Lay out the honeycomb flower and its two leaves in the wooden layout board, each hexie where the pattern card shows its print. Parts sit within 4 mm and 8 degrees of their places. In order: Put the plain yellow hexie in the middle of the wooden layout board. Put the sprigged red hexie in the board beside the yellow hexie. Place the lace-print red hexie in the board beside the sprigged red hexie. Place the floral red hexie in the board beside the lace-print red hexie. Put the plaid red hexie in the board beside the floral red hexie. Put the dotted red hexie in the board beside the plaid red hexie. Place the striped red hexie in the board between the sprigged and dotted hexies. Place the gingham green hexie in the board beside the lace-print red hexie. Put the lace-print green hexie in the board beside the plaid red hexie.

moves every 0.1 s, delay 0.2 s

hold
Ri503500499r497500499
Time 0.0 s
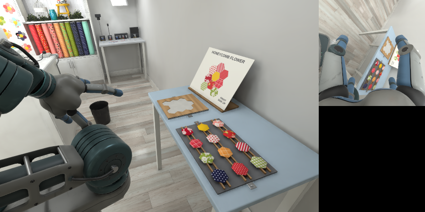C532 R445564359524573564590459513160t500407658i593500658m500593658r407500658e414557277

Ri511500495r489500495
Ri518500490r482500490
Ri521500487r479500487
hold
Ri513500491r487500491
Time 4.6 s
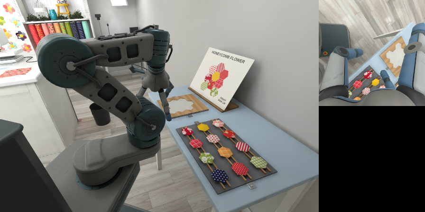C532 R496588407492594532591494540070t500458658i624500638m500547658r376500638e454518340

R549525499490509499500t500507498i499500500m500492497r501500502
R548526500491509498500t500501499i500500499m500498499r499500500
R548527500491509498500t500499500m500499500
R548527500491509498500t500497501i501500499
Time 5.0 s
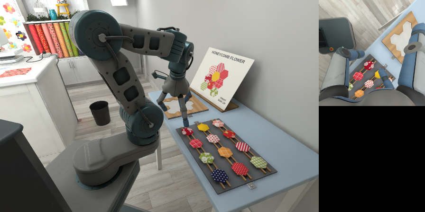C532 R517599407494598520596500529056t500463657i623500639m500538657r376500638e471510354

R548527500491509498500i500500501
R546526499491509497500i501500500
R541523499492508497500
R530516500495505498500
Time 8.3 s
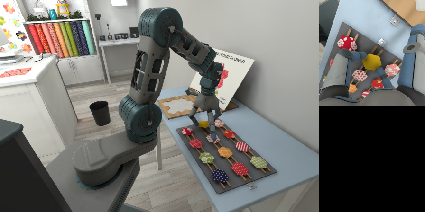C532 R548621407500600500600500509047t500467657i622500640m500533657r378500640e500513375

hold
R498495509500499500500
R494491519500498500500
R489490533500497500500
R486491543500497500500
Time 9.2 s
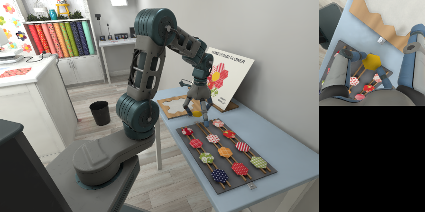C532 R541616428500600500599500516047t500467657i622500640m500533657r378500640e496514387

R485500549500495500500
R484501549500495500500
R485504545501495500500
R487507539501496500500
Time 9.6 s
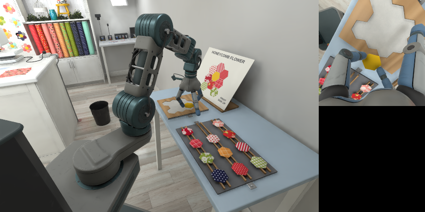C532 R535616446500600499598500522047t500467657i622500640m500533657r378500640e495517397

R492512527501496500500
R495516517501497500500
R498515507
R500511502
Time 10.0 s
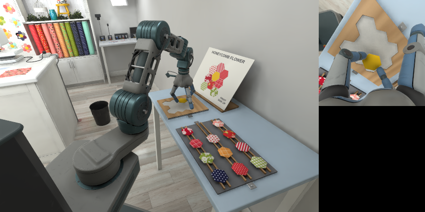C532 R529620463500600500596500529047t500467657i622500640m500533657r378500640e494524410

hold
R500502499500499500500
hold
R500500500
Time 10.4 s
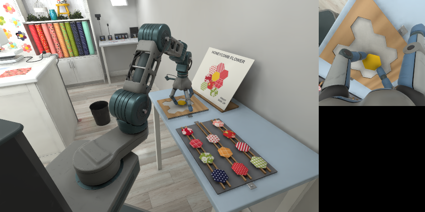C532 R528624465500600500596500529047t500467657i622500640m500533657r378500640e495525411

hold
hold
R500502501
R500504501
R500504501
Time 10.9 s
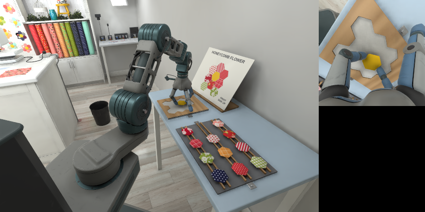C532 R528625465500600500595500530047t500467657i622500640m500533657r378500640e495525411

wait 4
Rm500499500
Rt500501500m500501500
Rt500498500m500502500
Rt500496500m500504500
hold
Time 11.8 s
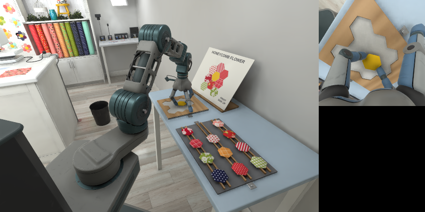C532 R528626465500600500595500530048t500467658i622500640m500534658r378500640e495526411

Rt500497500i501500499m500502500r499500499
hold
Rr498500498
Ri501500499
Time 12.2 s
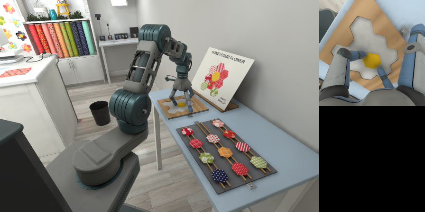C532 R528626465500600500595500530056t500462658i623500639m500537658r376500639e495526411

Ri501500499
Ri501500499
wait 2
R501489497500501500500t500498500m500502500
R503479491
R508478475t500499500e501486476
R513484459500501500500e503483467
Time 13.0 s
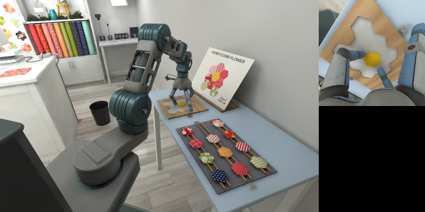C532 R529621463500600500596500529058t500461658i624500639m500538658r376500638e494524409

R516491449500502500500e503484464
R516497447e503486466
R515500448499501500500e504489468
R516500447499502500500
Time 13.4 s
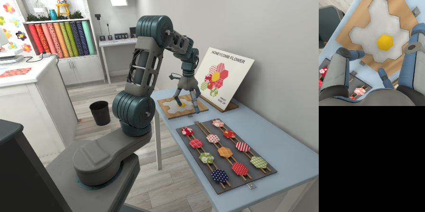C532 R535617444500600501596500528059t500461658i624500638m500539658r376500638e495517394

R516500447
R516500447500502500500
R517500447500502500500
R516499447499502500500
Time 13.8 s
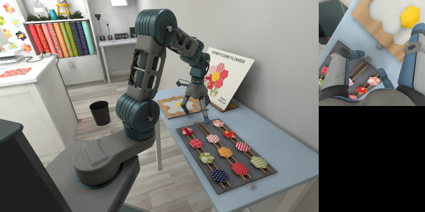C532 R543617421501600501597499525059t500461658i624500638m500539658r376500638e497513380

R516499448499502500500
R516500449
R514502454
R512504462499501500500
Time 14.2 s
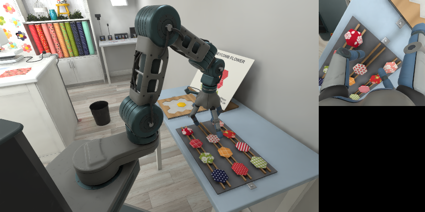C532 R549617402501600500597499523059t500461658i624500638m500539658r376500638e498511371

R508506476
R504508487500501500500
R501506495
R500502498
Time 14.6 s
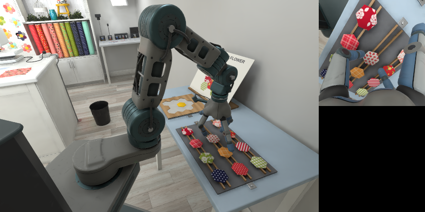C532 R554619387500600500598500522059t500461658i624500638m500539658r376500638e501511364

hold
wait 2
R500505501
R500510500
R500513500
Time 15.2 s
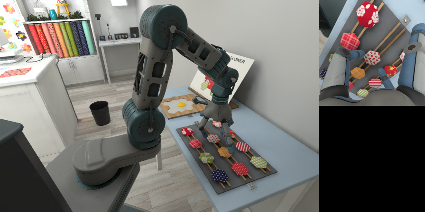C532 R554620387501600500598499522059t500461658i624500638m500539658r376500638e501512364

R500512500
R500509500
R500506500
hold
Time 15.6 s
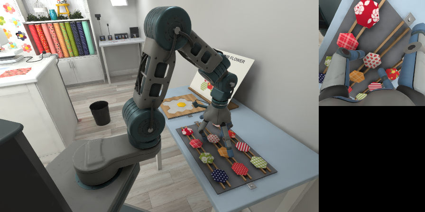C532 R554625387500600500598500522059t500461658i624500638m500539658r376500638e504513365

hold
hold
Rt500505500m500495500
hold
Rt500505500m500495500
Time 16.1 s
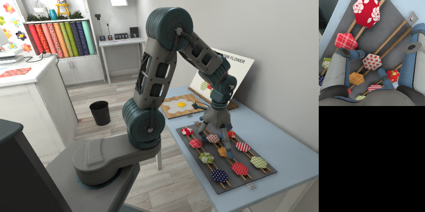C532 R554626387501600500598499522059t500461658i624500638m500539658r376500638e505513365

Rt500505500m500495500
Rt500501499m500498499r501500500
Rt500502499i499500501m500498499r501500501
R500498500r502500502
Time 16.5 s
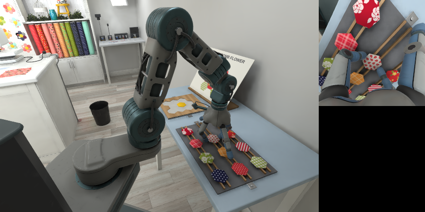C532 R554626387501600500598499522048t500467658i624500638m500534658r376500638e505513365

R500494500t500501500r502500502
R500489500i499500501
R500486500
R500489500
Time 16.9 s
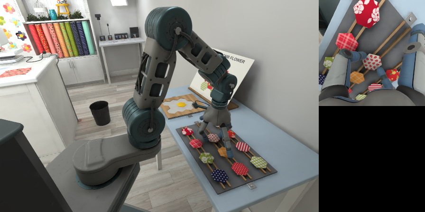C532 R554625387501600500598499522048t500467657i623500639m500534657r378500640e504513365

R500494501r501500501
hold
R500500500
Rr499500499
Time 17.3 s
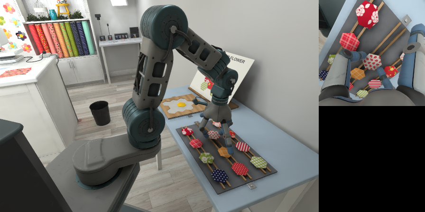C532 R554621387501600500598499522048t500467657i622500640m500534657r380500641e501512364

hold
R499500501
R497496511
R494493524
R491492539500499500500
R489494549
